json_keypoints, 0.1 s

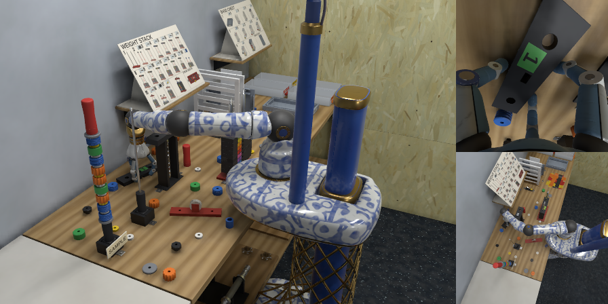R 661 20 15, 0 1 -100, -96 28 0, 75, tips 0 -49 146, 36 23 146, -38 23 147. Base. Camera -384 1286 955, 40 -79 -46, -90 -45 0
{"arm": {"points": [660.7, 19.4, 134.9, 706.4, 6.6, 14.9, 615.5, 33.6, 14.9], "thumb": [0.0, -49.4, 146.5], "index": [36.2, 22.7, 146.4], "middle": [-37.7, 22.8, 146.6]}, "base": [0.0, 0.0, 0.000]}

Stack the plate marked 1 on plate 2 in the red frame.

{"arm": {"points": [662.4, 19.0, 132.1, 699.9, 8.7, 12.1, 625.8, 30.7, 12.0], "thumb": [0.0, -37.4, 146.5], "index": [26.2, 15.7, 146.4], "middle": [-41.0, 24.4, 146.6]}}
